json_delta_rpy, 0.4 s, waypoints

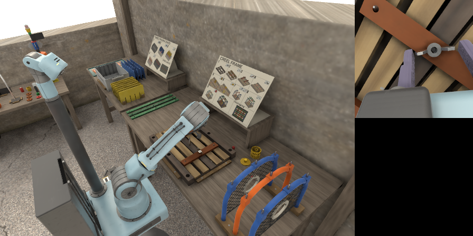R 492 250 66, -39 38 -83, 70 72 0, 59. Base. Camera -10 -622 950, 39 70 -60, 84 -54 -8

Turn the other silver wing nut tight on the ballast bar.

{"arm": {"position": {"x": 1.0, "y": 3.2, "z": 23.2}, "rotation": {"roll": -4.1, "pitch": -3.8, "yaw": 0.1}}}
